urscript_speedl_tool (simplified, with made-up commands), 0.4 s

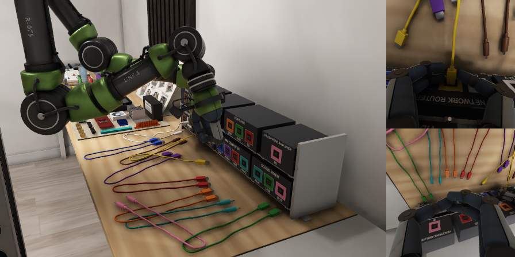R 38 334 786, 8 95 30, -46 -24 86, 0, tips 0 -7 129, 12 3 130, -12 3 130. L 21 476 1160, 8 100 -1, -38 4 92, 18, tips 0 19 127, 12 -17 130, -12 -16 130. Base. Camera 1305, 0 36 93, 100 0 0

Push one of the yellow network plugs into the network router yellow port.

right: speedl(in_tool([0.000, 0.000, 0.000, 0.00, 0.00, 0.00]), a=5)
right: rq_move(255)
right: set_thumb([0.000, 0.000, 0.000])
right: set_index([0.000, 0.000, 0.000])
right: set_middle([0.000, 0.000, 0.000])
left: speedl(in_tool([0.024, -0.039, -0.065, 0.00, 0.03, 0.22]), a=5)
left: rq_move(208)
left: set_thumb([0.000, 0.006, 0.006])
left: set_index([0.000, -0.005, 0.000])
left: set_middle([0.000, -0.008, 0.000])
set_base([0.000, 0.000, 0.000])
